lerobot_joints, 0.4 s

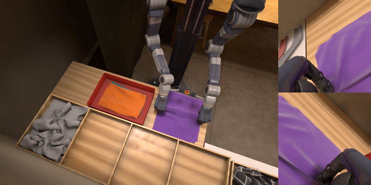R joints -30 4 -5 76 -24 -48 40, 442 -9 15, 3 0 -100, 99 11 3, 0, tips 16 37 124, 24 47 125, 6 48 125, -10 41 57, -21 41 52. L joints 24 -10 -14 88 -1 -40 -3, 429 237 16, 3 1 -100, -99 -13 -3, 0, tips 14 -36 125, 23 -45 124, 6 -48 125, -10 -40 58, -21 -41 53. Torso joints 711. Base. Camera 890 0 1092, -43 -17 -89, -34 94 -1
{"right_j1.pos": -30.4, "right_j2.pos": 4.0, "right_j3.pos": -5.2, "right_j4.pos": 76.2, "right_j5.pos": -23.9, "right_j6.pos": -47.9, "right_j7.pos": 40.3, "right_grip.pos": 0, "right_thumb_x.pos": 15.6, "right_thumb_y.pos": 37.4, "right_thumb_z.pos": 124.1, "right_index_x.pos": 24.4, "right_index_y.pos": 47.3, "right_index_z.pos": 124.7, "right_middle_x.pos": 6.3, "right_middle_y.pos": 48.0, "right_middle_z.pos": 124.8, "right_ring_x.pos": -9.5, "right_ring_y.pos": 40.8, "right_ring_z.pos": 57.3, "right_little_x.pos": -21.4, "right_little_y.pos": 40.5, "right_little_z.pos": 51.8, "left_j1.pos": 23.6, "left_j2.pos": -9.8, "left_j3.pos": -13.9, "left_j4.pos": 88.2, "left_j5.pos": -0.6, "left_j6.pos": -39.8, "left_j7.pos": -3.1, "left_grip.pos": 0, "left_thumb_x.pos": 13.9, "left_thumb_y.pos": -36.1, "left_thumb_z.pos": 124.5, "left_index_x.pos": 23.1, "left_index_y.pos": -44.9, "left_index_z.pos": 123.8, "left_middle_x.pos": 6.4, "left_middle_y.pos": -48.5, "left_middle_z.pos": 124.9, "left_ring_x.pos": -9.6, "left_ring_y.pos": -40.0, "left_ring_z.pos": 58.3, "left_little_x.pos": -21.2, "left_little_y.pos": -40.5, "left_little_z.pos": 52.6, "t1.pos": 711.0, "forward.pos": 0.0, "left.pos": 0.0, "turn_left.pos": 0.0}

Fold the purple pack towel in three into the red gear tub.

{"right_j1.pos": -30.6, "right_j2.pos": 2.6, "right_j3.pos": -5.4, "right_j4.pos": 80.3, "right_j5.pos": -24.7, "right_j6.pos": -50.1, "right_j7.pos": 40.9, "right_grip.pos": 0, "right_thumb_x.pos": 21.1, "right_thumb_y.pos": 79.8, "right_thumb_z.pos": 98.8, "right_index_x.pos": 15.4, "right_index_y.pos": 26.4, "right_index_z.pos": 113.8, "right_middle_x.pos": 3.1, "right_middle_y.pos": 28.4, "right_middle_z.pos": 111.6, "right_ring_x.pos": -9.7, "right_ring_y.pos": 43.0, "right_ring_z.pos": 55.8, "right_little_x.pos": -21.4, "right_little_y.pos": 41.4, "right_little_z.pos": 51.0, "left_j1.pos": 23.3, "left_j2.pos": -10.8, "left_j3.pos": -12.9, "left_j4.pos": 91.7, "left_j5.pos": 1.3, "left_j6.pos": -41.4, "left_j7.pos": -5.9, "left_grip.pos": 0, "left_thumb_x.pos": 21.1, "left_thumb_y.pos": -80.1, "left_thumb_z.pos": 98.9, "left_index_x.pos": 16.4, "left_index_y.pos": -26.7, "left_index_z.pos": 113.8, "left_middle_x.pos": 3.3, "left_middle_y.pos": -28.9, "left_middle_z.pos": 112.2, "left_ring_x.pos": -10.6, "left_ring_y.pos": -41.5, "left_ring_z.pos": 56.6, "left_little_x.pos": -20.9, "left_little_y.pos": -40.6, "left_little_z.pos": 51.8, "t1.pos": 710.7, "forward.pos": 0.1, "left.pos": -0.1, "turn_left.pos": 0.0}
